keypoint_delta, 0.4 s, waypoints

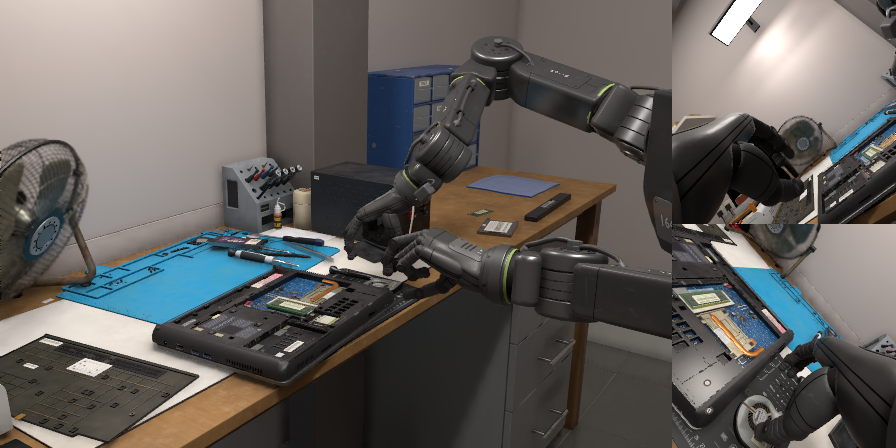R 62 383 1126, -5 100 -2, -94 -4 34, 60, tips 13 3 105, 20 75 105, 6 75 105, -8 34 55, -18 33 50. L 79 304 804, -65 64 40, 54 77 -34, 23, tips 13 -22 105, 20 -57 106, 5 -57 105, -8 -34 55, -18 -33 50. Camera 450, 0 28 96, 100 0 0

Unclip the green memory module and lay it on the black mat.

R444495462512501540496501456t500500500i500500500m500500500r500500499l500500500 L500500500502503499497497502t500500500i500501500m500501500r500499500l500500500
